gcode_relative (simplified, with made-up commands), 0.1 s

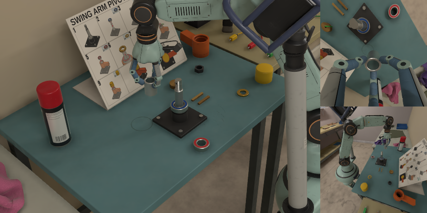R 408 282 212, 1 0 -100, -28 96 -1, 34, tips 0 -26 146, 21 12 146, -21 12 146. Base. Camera -506 1112 1104, 56 -53 -63, -72 -70 -5

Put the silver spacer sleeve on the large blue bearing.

G91 G1 X-4.8 Y-19.2 Z8.9 A0.0 B0.0 C0.0 S18.9
